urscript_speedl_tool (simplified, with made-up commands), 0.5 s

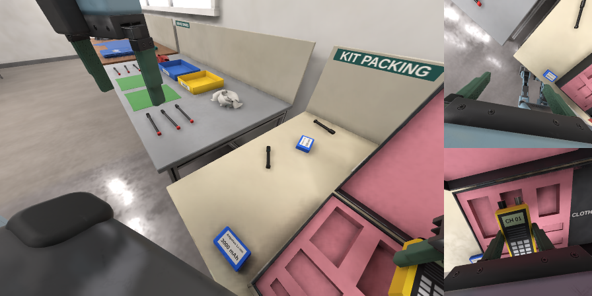R 299 279 17, 1 100 -1, 62 -1 -79, 55. L -154 103 242, 0 100 0, 91 0 -42, 110. Base. Head 25 45. Camera 423, 0 70 71, 100 0 0

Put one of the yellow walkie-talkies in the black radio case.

right: speedl(in_tool([0.000, 0.000, 0.000, 0.00, 0.00, 0.00]), a=5)
right: rq_move(150)
left: speedl(in_tool([0.000, 0.000, 0.000, 0.00, 0.00, 0.00]), a=5)
left: rq_move(0)
set_base([0.013, 0.019, -0.014])
set_head([0.00, 0.00])
